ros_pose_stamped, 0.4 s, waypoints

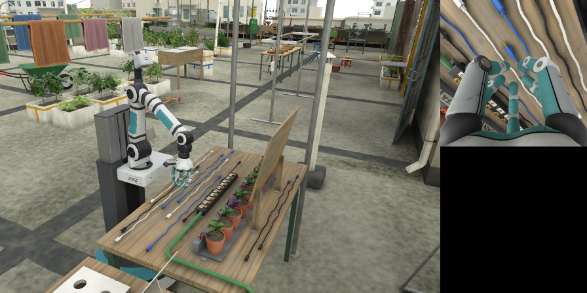R 437 -134 95, 0 -16 -99, 0 99 -16, 31, tips 0 -24 146, 22 -7 146, 14 19 146, -14 19 146, -22 -7 146. Base. Camera 1239 -1428 983, -38 83 -40, 91 42 3
pose: {position: {x: 0.4368, y: -0.1343, z: 0.0952}, orientation: {x: -0.001, y: -0.997, z: 0.083, w: 0.000}}
gripper: {position: 0.0311}
thumb: {thumb_x: 0.0000, thumb_y: -0.0238, thumb_z: 0.1462}
index: {index_x: 0.0222, index_y: -0.0073, index_z: 0.1464}
middle: {middle_x: 0.0137, middle_y: 0.0190, middle_z: 0.1464}
ring: {ring_x: -0.0137, ring_y: 0.0190, ring_z: 0.1464}
little: {little_x: -0.0225, little_y: -0.0072, little_z: 0.1464}
base: {forward: 0.0000, left: 0.0000, turn_left: 0.000}

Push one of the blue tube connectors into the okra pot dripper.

pose: {position: {x: 0.4361, y: -0.1340, z: 0.0612}, orientation: {x: -0.001, y: -0.997, z: 0.082, w: 0.001}}
gripper: {position: 0.0312}
index: {index_x: 0.0225, index_y: -0.0071, index_z: 0.1472}
middle: {middle_x: 0.0135, middle_y: 0.0195, middle_z: 0.1470}
ring: {ring_x: -0.0135, ring_y: 0.0195, ring_z: 0.1470}
little: {little_x: -0.0228, little_y: -0.0071, little_z: 0.1472}
base: {forward: 0.0002, left: -0.0001, turn_left: 0.000}
